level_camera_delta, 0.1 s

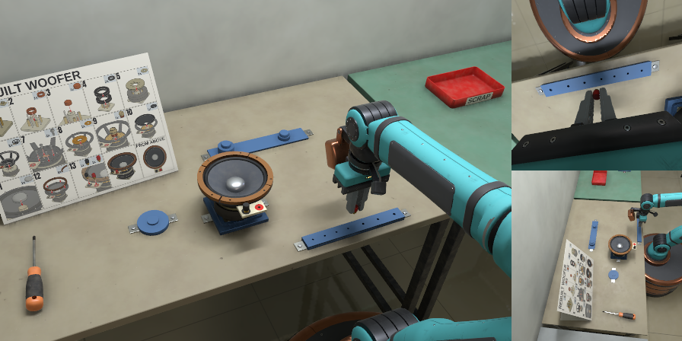R 243 826 828, 1 100 1, -92 1 -39, 13. Camera 901, 2 66 75, 100 -3 0

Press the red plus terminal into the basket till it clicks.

R454474492499500501487
